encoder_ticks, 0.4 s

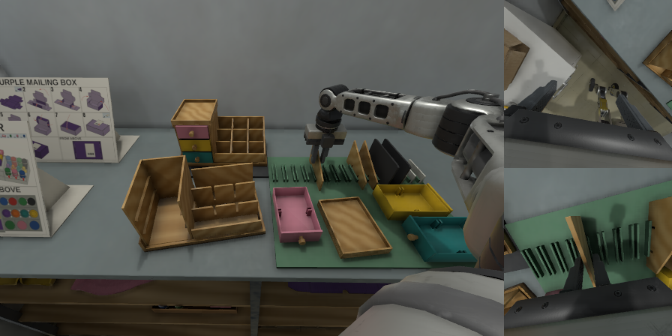R joints 74 65 -84 67 87 -79 32, 471 -497 913, 0 -1 -100, -50 -87 0, 19. L joints 105 67 -80 102 102 -112 38, 401 339 1158, 0 0 -100, 0 -100 0, 110. Torso joints 461. Base. Head -30 41. Camera 113 -42 1342, 65 -37 -66, -49 -87 0
2886,2790,1094,2811,3035,1146,2407,19,3245,2806,1142,3207,3204,770,2483,110,461,0,0,2048,1711,2516

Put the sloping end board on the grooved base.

2887,2791,1095,2811,3035,1144,2407,0,3245,2806,1142,3207,3204,770,2483,110,461,0,0,2048,1711,2516
